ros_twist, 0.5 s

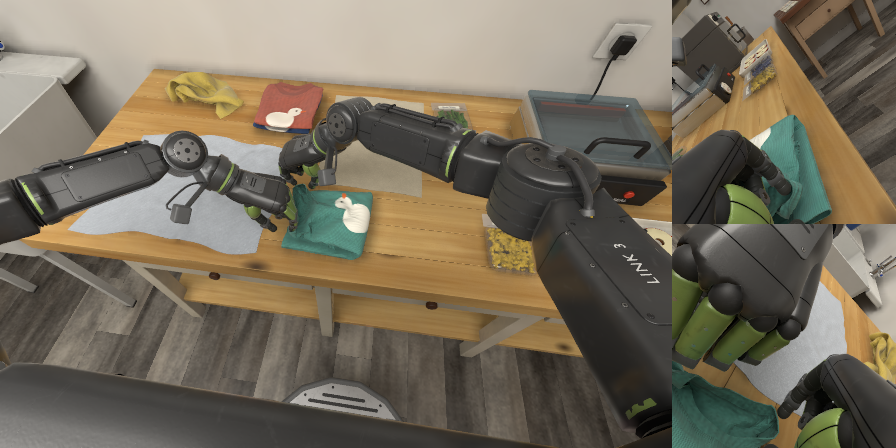R 554 151 892, 14 -1 -99, 8 100 0, 14, tips 15 26 124, 15 67 125, 6 43 74, -10 40 66, -22 39 60. L 434 169 892, 1 -19 -98, -5 98 -19, 13, tips 15 -27 124, 15 -67 125, 7 -43 74, -10 -40 67, -22 -39 60. Base. Head 8 56. Camera 107 12 1426, 54 8 -83, 14 -99 0

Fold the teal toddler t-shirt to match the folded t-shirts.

right_twist: {linear: {x: 0.005, y: 0.004, z: 0.066}, angular: {x: 0.00, y: 0.00, z: 0.02}}
right_gripper: {position: 0.014}
right_thumb: {thumb_x: 0.000, thumb_y: 0.000, thumb_z: 0.000}
right_index: {index_x: 0.000, index_y: 0.000, index_z: 0.000}
right_middle: {middle_x: 0.000, middle_y: 0.000, middle_z: 0.000}
right_ring: {ring_x: 0.000, ring_y: 0.000, ring_z: 0.000}
right_little: {little_x: 0.000, little_y: 0.000, little_z: 0.000}
left_twist: {linear: {x: 0.000, y: 0.023, z: 0.063}, angular: {x: 0.12, y: 0.04, z: 0.36}}
left_gripper: {position: 0.013}
left_thumb: {thumb_x: 0.000, thumb_y: 0.000, thumb_z: 0.000}
left_index: {index_x: 0.000, index_y: 0.000, index_z: 0.000}
left_middle: {middle_x: 0.000, middle_y: 0.000, middle_z: 0.000}
left_ring: {ring_x: 0.000, ring_y: 0.000, ring_z: 0.000}
left_little: {little_x: 0.000, little_y: 0.000, little_z: 0.000}
cmd_vel: {linear: {x: 0.000, y: 0.000}, angular: {z: 0.000}}
head: {pan: 0.00, tilt: 0.00}
